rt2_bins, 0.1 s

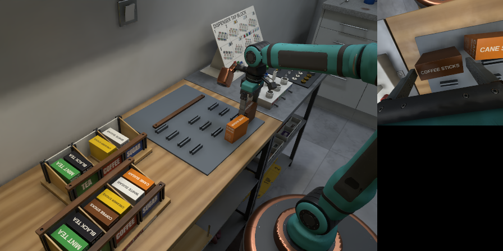R 469 -89 87, 0 0 -100, -6 100 0, 104. Camera 20 881 780, 48 -62 -62, -77 -64 5

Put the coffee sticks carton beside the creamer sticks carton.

0 128 128 128 128 128 128 22
